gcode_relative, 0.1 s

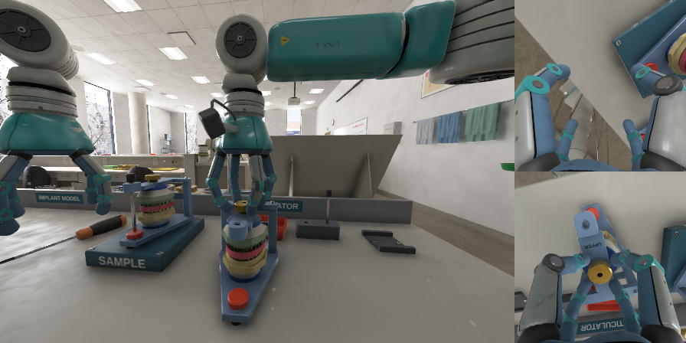R 431 -4 130, 0 1 -100, 92 39 1, 38, tips 0 -26 123, 26 0 123, 0 26 123, -26 0 123. L 425 257 129, 0 -1 -100, 100 3 0, 96, tips 0 55 123, 54 0 123, 0 -54 123, -55 0 123. Base. Camera 169 -6 206, 99 -7 -11, -7 -100 0

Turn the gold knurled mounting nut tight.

T1 G91 G1 X0.0 Y0.0 Z0.0 A0.0 B-0.3 C11.5 S28.5
T2 G91 G1 X0.0 Y0.0 Z0.0 A0.0 B0.0 C0.0 S96.0
